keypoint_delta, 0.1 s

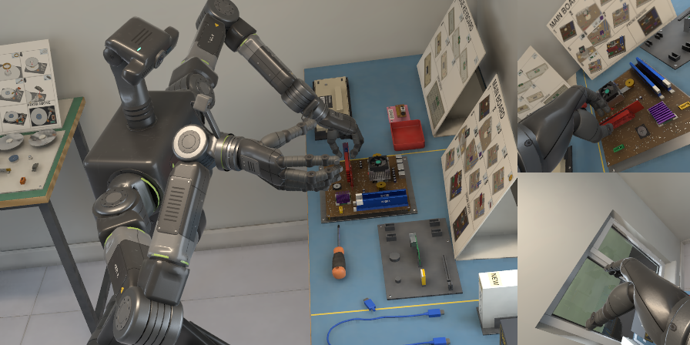R -22 783 1127, 97 -1 26, 26 5 -96, 96, tips 15 -12 123, 21 106 124, 4 106 125, -13 107 122, -28 104 102. L 28 1333 1860, 1 100 1, -100 1 2, 21, tips 15 -29 125, 24 -65 126, 7 -65 126, -10 -40 62, -21 -40 57. Base. Camera 1435, -10 59 80, 99 16 0

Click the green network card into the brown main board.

R500500500 L501492501494500499503500499t500500500i500501500m500501500r500500503l500500502 B500500500
